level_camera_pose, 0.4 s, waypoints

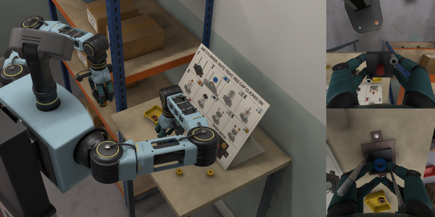R 31 1212 1103, -1 100 3, -93 0 -38, 23, tips 19 -20 131, 19 19 131, -19 8 127, -19 -7 127. L -220 1060 1177, 0 100 0, -50 0 87, 52, tips 19 33 131, 19 -35 131, -19 -35 131, -19 34 131. Base. Camera 1255, 0 69 72, 100 -1 0
R508803526499600503407500462023t500500500i500500500m500500500r500500500 L445765544500600500450500587052t500500500i500500500m500500500r500500500 B500500500

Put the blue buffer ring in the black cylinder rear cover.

R508803526498600503407500462042t500491500i500510500m500517503r500483503 L445765544500600500450500587037t500484497i500525494m500525494r500476494
